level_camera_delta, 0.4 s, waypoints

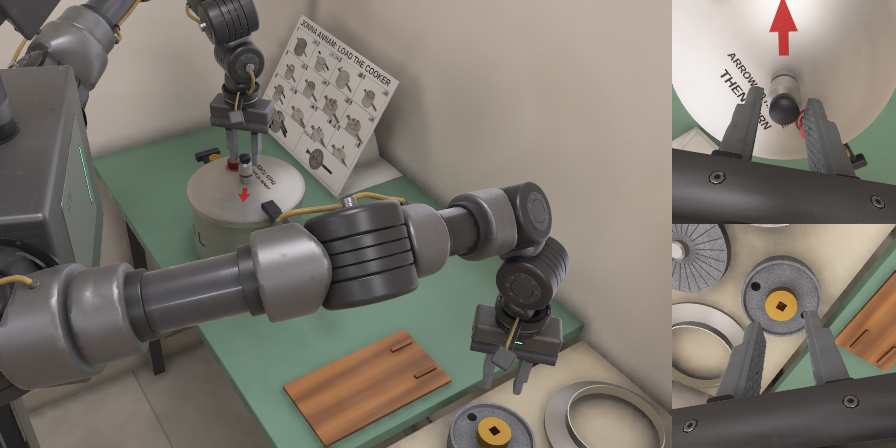R 262 791 650, 0 100 0, -98 0 22, 32. L -150 766 1165, 0 100 0, -97 0 23, 33. Base. Camera 988, 2 62 78, 100 -3 0

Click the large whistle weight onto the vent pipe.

R500500500 L498475506500499500500 B500500500
